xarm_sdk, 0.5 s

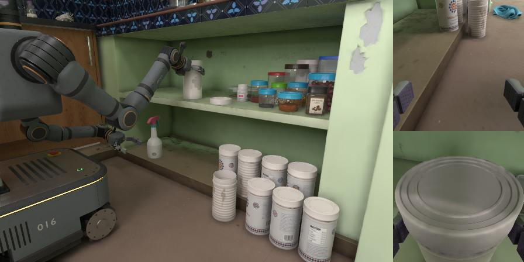R 747 -102 554, 91 25 -34, 26 -97 0, 106. L 511 99 182, 26 -92 -29, -97 -26 -4, 106. Camera -163 -921 599, 72 63 -27, 66 -75 0
right.set_servo_cartesian([747.2, -102.0, 554.4, -180.0, -70.0, 15.1])
right.set_gripper_position(850)
left.set_servo_cartesian([510.9, 99.3, 182.0, -171.7, -73.1, -83.0])
left.set_gripper_position(850)

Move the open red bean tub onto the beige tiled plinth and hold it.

right.set_servo_cartesian([674.8, -128.2, 559.3, -181.2, -67.5, 16.2])
left.set_servo_cartesian([510.9, 99.5, 181.9, -171.6, -73.0, -83.1])
